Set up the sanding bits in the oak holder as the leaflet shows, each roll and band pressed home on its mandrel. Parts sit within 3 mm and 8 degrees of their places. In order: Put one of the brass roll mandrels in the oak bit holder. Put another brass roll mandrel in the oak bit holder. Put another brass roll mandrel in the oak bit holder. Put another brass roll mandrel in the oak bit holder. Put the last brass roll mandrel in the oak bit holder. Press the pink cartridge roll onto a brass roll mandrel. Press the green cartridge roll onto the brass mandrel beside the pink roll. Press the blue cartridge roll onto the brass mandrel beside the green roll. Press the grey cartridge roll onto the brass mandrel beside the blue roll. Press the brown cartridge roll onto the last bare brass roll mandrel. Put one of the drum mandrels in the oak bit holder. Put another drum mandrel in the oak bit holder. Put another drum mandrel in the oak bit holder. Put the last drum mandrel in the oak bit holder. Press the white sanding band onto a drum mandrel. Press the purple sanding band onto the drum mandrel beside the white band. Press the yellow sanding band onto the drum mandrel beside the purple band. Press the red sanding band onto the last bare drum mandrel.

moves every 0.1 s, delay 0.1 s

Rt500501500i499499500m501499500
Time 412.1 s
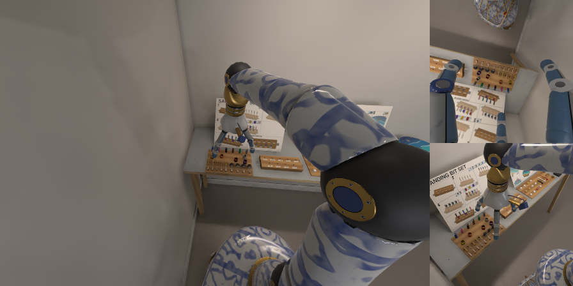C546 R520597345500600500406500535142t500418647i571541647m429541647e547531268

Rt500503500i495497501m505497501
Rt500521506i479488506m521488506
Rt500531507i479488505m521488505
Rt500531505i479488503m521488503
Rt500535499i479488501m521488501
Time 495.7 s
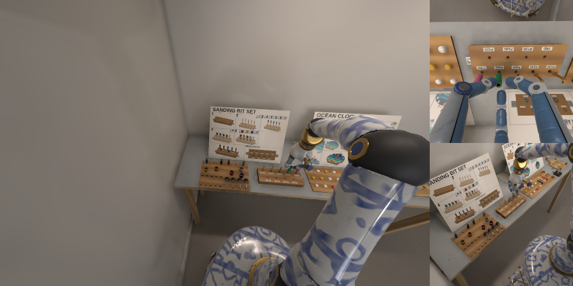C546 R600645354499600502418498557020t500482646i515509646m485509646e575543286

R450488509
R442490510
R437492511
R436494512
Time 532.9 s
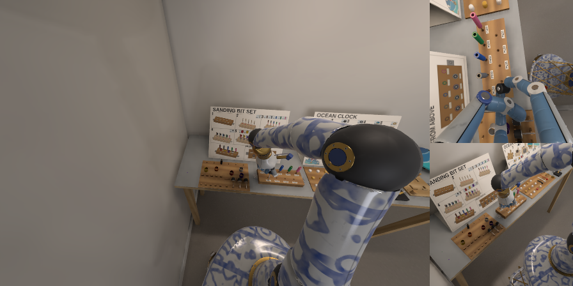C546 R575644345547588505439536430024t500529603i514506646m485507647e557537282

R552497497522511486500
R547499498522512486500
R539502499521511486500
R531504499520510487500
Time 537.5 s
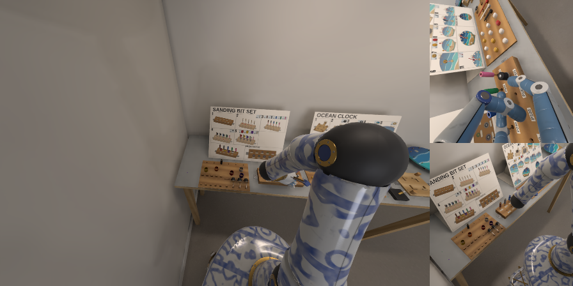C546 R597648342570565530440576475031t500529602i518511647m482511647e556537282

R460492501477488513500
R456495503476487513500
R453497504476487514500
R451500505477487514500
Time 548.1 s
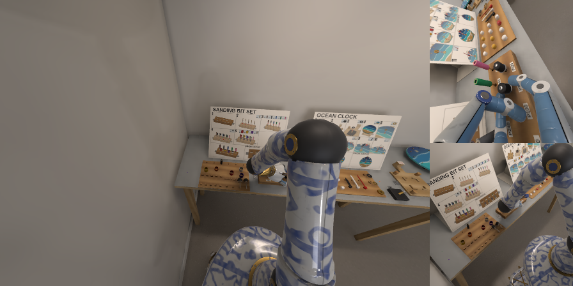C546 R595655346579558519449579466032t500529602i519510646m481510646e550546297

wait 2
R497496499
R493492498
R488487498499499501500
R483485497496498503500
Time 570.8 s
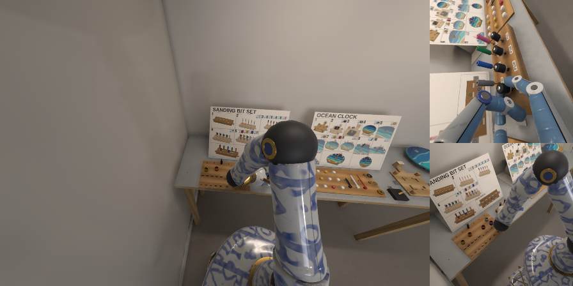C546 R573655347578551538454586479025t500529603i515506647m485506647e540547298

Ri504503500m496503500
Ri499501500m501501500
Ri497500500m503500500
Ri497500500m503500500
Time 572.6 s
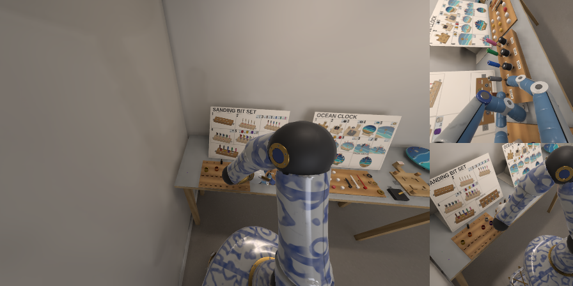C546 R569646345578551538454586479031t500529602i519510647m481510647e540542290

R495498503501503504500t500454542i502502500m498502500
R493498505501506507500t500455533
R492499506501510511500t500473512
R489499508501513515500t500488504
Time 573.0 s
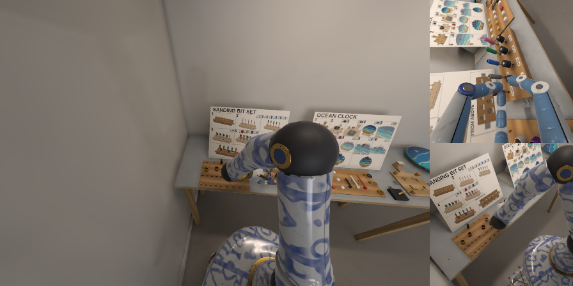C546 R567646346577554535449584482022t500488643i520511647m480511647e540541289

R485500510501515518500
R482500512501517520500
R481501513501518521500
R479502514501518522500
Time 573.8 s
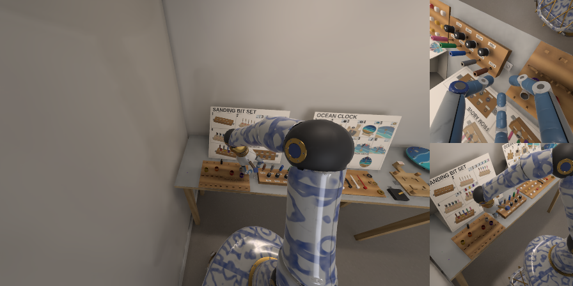C546 R551648355545589507412543520032t500476647i521512647m479512647e548542291

R485508511502518522500
R488509508502517521500
R491509506501515519500
R494509505501512515500
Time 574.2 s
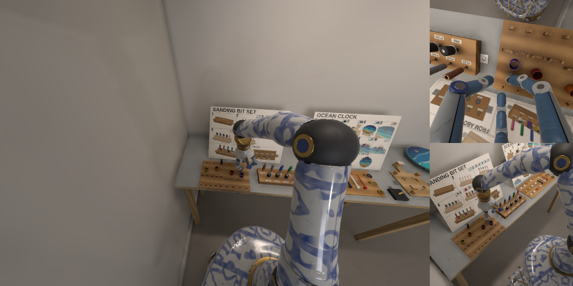C546 R543652359517598500412515545032t500476647i521512647m479512647e554544295

R497510503501509511500
R498511501501505507500
R499510500500502503500
R500506499
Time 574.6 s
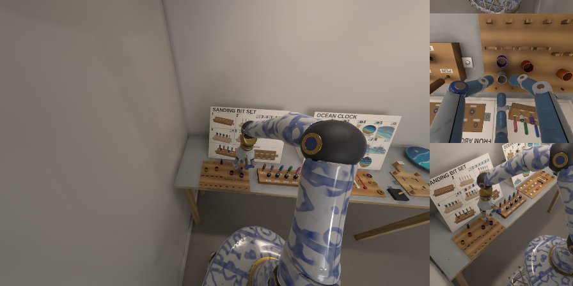C546 R541656361501600500417501556032t500476647i521512647m479512647e559546297

R500502499
hold
hold
R500505501
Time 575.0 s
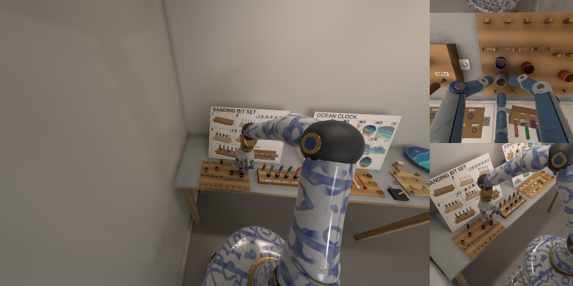C546 R541658361500600500418500557032t500476647i521512647m479512647e559547297

R501509501e505505505
R500511501
R500510500
R500508500
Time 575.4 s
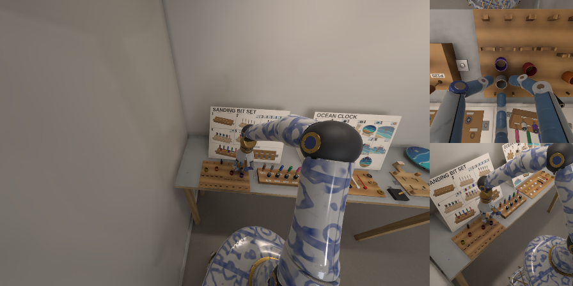C546 R541661361500600500417500556032t500476647i521512647m479512647e560549299

R501506500
hold
hold
hold
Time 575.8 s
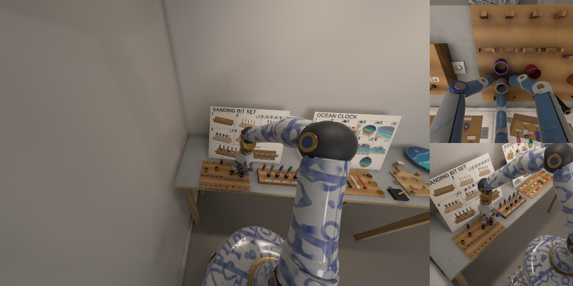C546 R541664361500600500417500557032t500476647i521512647m479512647e560550301

Rt500506500i495497500m504497500
hold
Rt500506500i495497500m504497500
Rt500506500i495497500m505497500
Rt500505500i495497500m505498500
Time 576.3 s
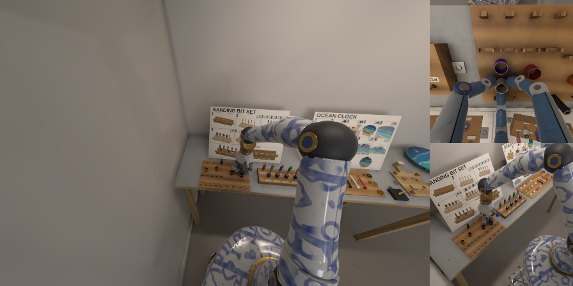C546 R541663361500600500417500557022t500482647i516510647m483510647e560550301

Rt500501499i498498499m502499499
Rt500504497i494496496m506497496
Rt500506497i492495495m508495496
Ri492496496m507496496
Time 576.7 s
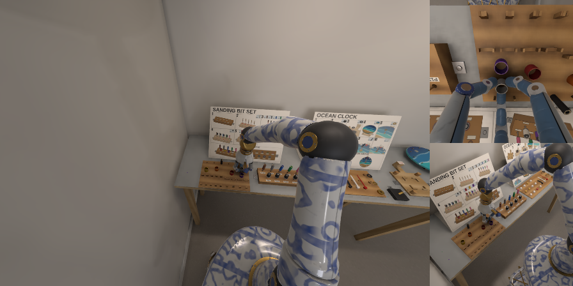C546 R541663361500600500417500557018t500483647i515508647m485509647e560550300

hold
hold
R500495500
R501489500
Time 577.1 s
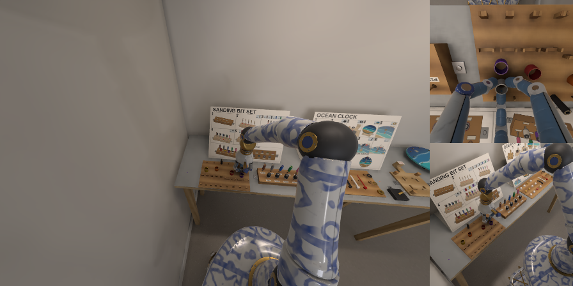C546 R541663361500600500417500557017t500484647i514508647m485509646e560550300

R505482498
R512476497
R523471494
R534467491
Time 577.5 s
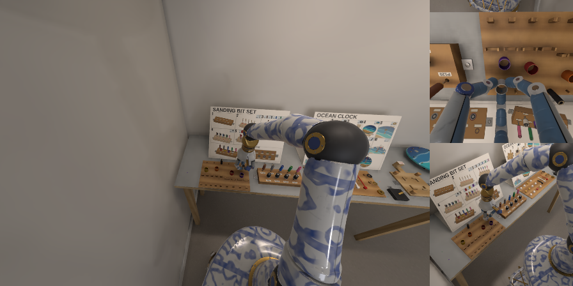C546 R543657360500600500418500557017t500484647i514508647m485509646e561546296

R545467489
R552469487
R557474486
R559480485
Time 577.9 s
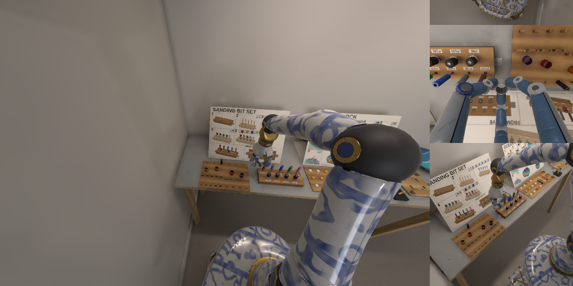C546 R561643356500600500418500557017t500484647i514508647m485509646e567540285

R561488485
R562495485
R559504486
R554512487
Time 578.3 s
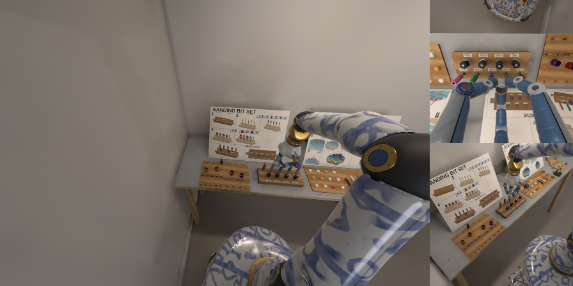C546 R587637350500600500418500557017t500484647i514508647m485509646e573538278

R543517490
R531519492
R516517496
R506513498
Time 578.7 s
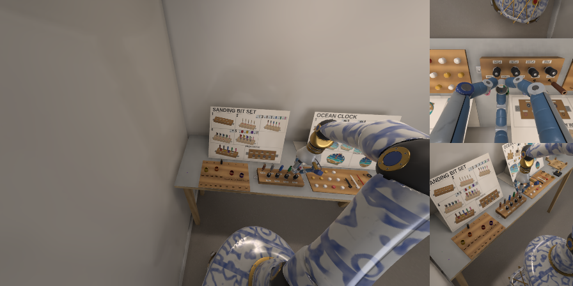C546 R605644345499600499418500557017t500484647i514508647m485509646e581541279

hold
R500502500
Ri493497496m506496497
hold
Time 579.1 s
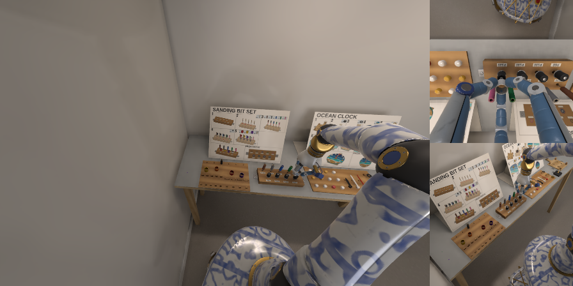C546 R607647345500600499418500557017t500484647i514508647m485509646e582542280

hold
R500501499499500499500
R500504498498500499500
R500505497498500500500
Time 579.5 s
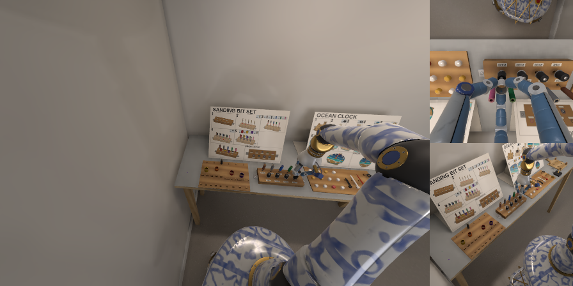C546 R607647345500600499418501557017t500484647i514509646m484508646e582542280

R500505498498501500500
R500505499
R499505500
R499505500
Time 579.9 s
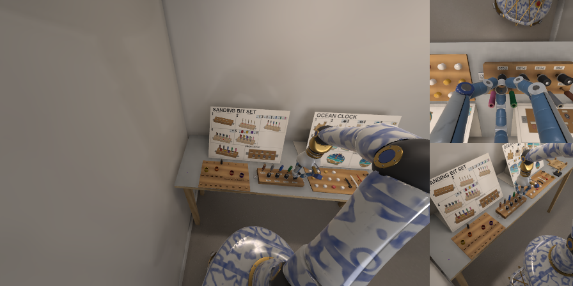C546 R607649344501600496418503557017t500484647i514509646m484508646e583543281

R500505500
R500506500
R500506500
R499505500
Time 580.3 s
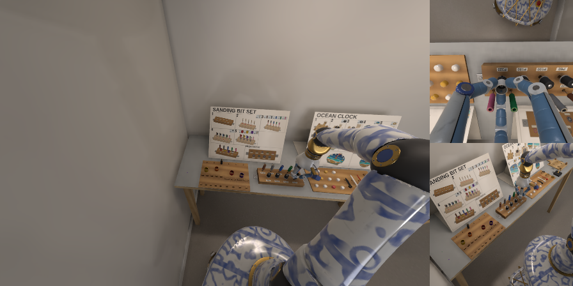C546 R607652344501600496418503557017t500484647i514509646m484508646e583544282

R499505500
R500506500
R500506500
R500505500
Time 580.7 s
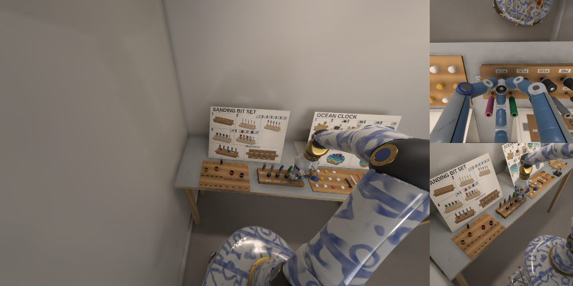C546 R606654344501600496418503557017t500484647i514509646m484508646e584545283

R500504500t500506497i494496498m507497498
hold
hold
hold
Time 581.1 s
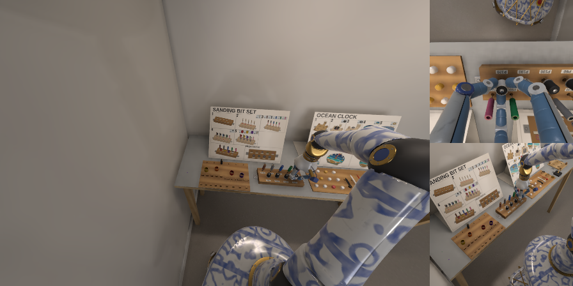C546 R606655344501600497418503557017t500485646i514509646m485509646e584545284

R500502500t500502499i497498499m503498499
R500501500t500499500i499500500m500500499
R500500500i501500500m499501500
Rt500499500i501501500m499501500
R500499499t500498500i502501500m498501500
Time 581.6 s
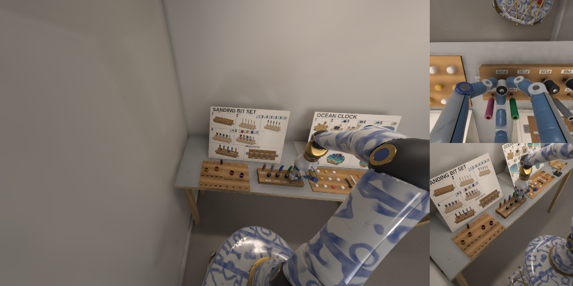C546 R606655344501600496418503557019t500484646i515509647m483509646e584545284

R500498499t500497500i502501500m498502500
R500493500t500494500i504502500m496503500
R499487500m497502500
R496478499t500496500i503501500
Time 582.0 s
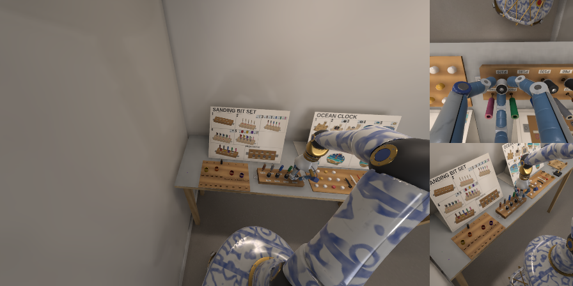C546 R606654344501600496418503557026t500480646i518511647m481511647e584545283

R492470498
R481469495
R469473494501499501500
R453482494
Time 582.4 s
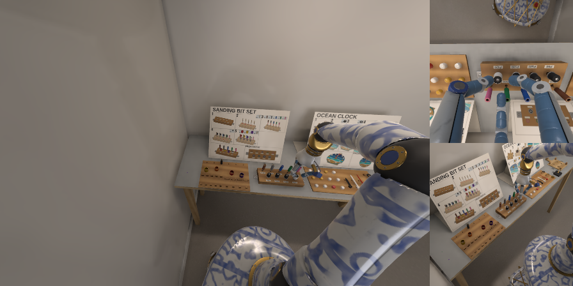C546 R602643343501600497418503557032t500476646i520512647m479512647e579540278

R442492496
R436502500500500500500
R434510504
R435516508
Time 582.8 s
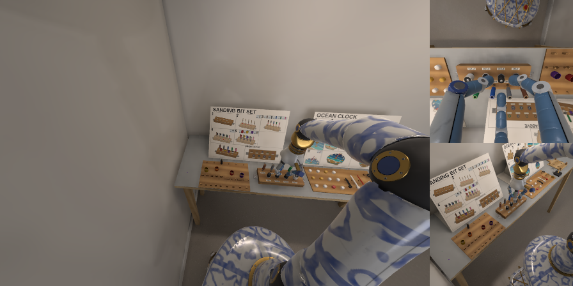C546 R580639341501600498418502557032t500476646i521512647m479512647e568535273

R438520512501500501500
R442523516
R448524517
R460523516
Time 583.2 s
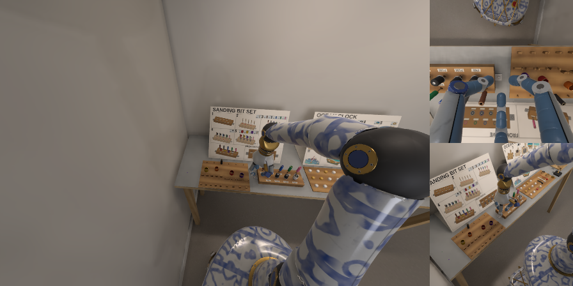C546 R554647346501600499418502557032t500476646i521512647m479512647e563537281

R472522513501500501500
R485518508
R495513503
R499506501501500501500
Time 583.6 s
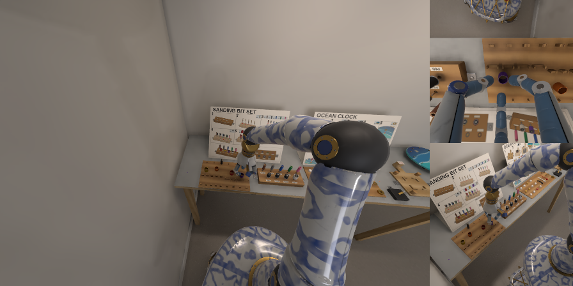C546 R541656351501600499418501557032t500476646i521512647m479512647e560542291

R500502500
hold
hold
R500503500
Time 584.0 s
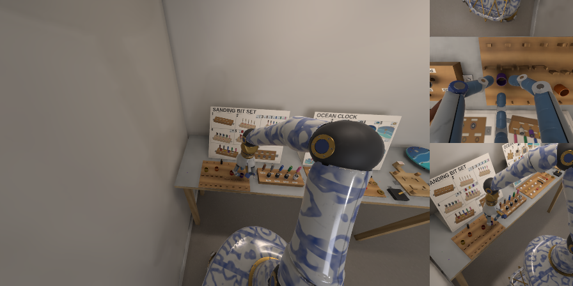C546 R541658352500600500418500557032t500476646i521512647m479512647e560543292

R500508500
R500510500
R500510499
R500508499
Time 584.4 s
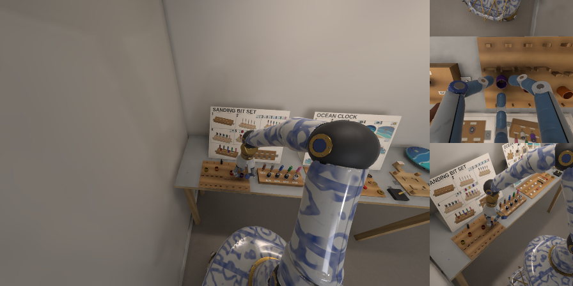C546 R541661351500600500418500557032t500476646i521512647m479512647e560544294

R500506500
hold
hold
hold
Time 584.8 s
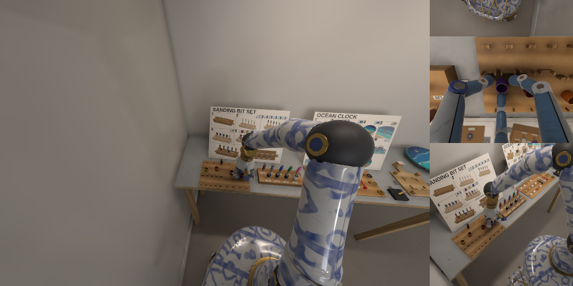C546 R541663351500600500418500557032t500476646i521512647m479512647e560545295

Rt500504501i495497500m504498500
hold
Rt500505500i495497500m504498500
Rt500506500i495497500m504497500
Rt500506500i495497500m504497500
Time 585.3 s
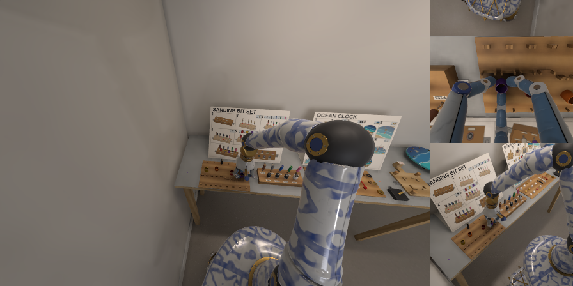C546 R541663351500600500418500557023t500480647i516509647m483510647e560545295

Rt500503500i495497500m505497500
Rt500503498i495497497m504498498
Rt500506496i492495494m508496495
Ri492496495
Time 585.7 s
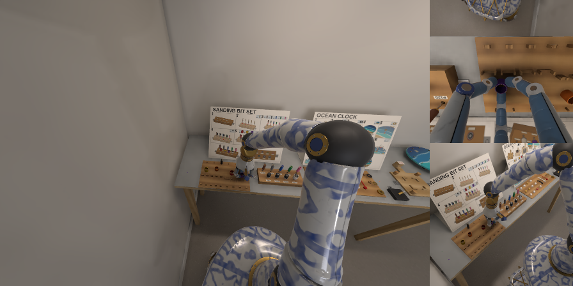C546 R541663351500600500418500557018t500483647i514508648m484509648e560545295

Rm507496496
Rt500505498
hold
hold
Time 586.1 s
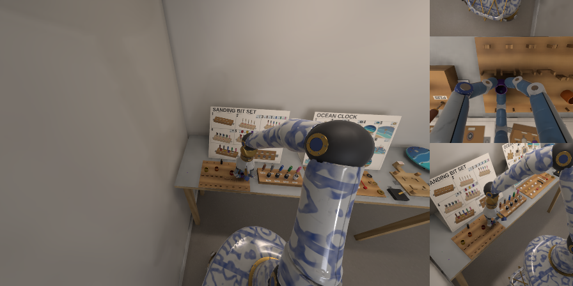C546 R541663351500600500418500557017t500484646i513508647m484509646e560545295

R500495500
R501489500
R506480499
R513473499
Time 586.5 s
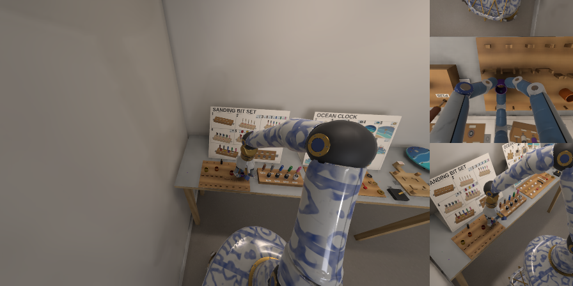C546 R541660351500600500418500557017t500483646i513508647m484509646e560543292

R526468497
R539468496
R551471494
R557477493
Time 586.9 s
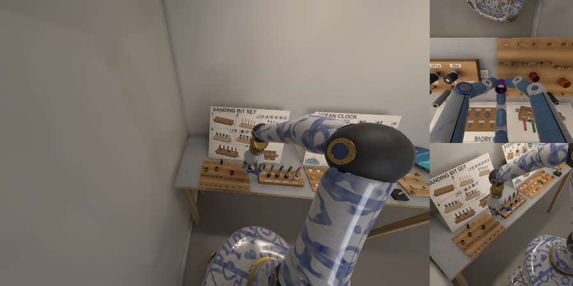C546 R551649350500600500418500557017t500483646i513508647m484509646e563539285

R560485493
R562491493
R559498494
R553505494499500499500
